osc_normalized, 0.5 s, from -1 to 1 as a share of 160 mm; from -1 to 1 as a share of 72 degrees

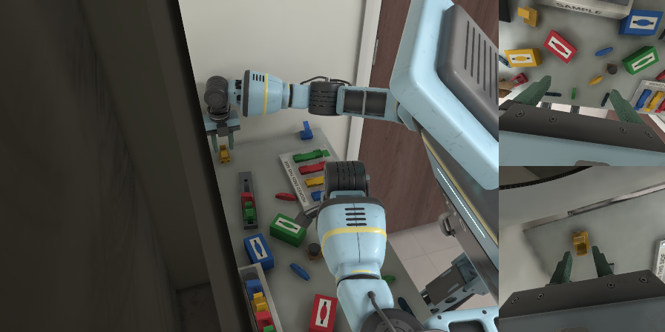R 548 -589 63, 1 0 -100, -100 -4 -1, 38. L 359 -69 189, 0 0 -100, 0 -100 0, 110. Base. Camera 599 478 1012, -9 -71 -70, -98 18 -6

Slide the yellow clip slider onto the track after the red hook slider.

[0.004, 0.008, -0.156, 0.000, 0.000, -0.004, 0.36, 0.000, 0.000, 0.000, 0.000, 0.000, 0.000, -1.00, 0.000, 0.000, 0.000]
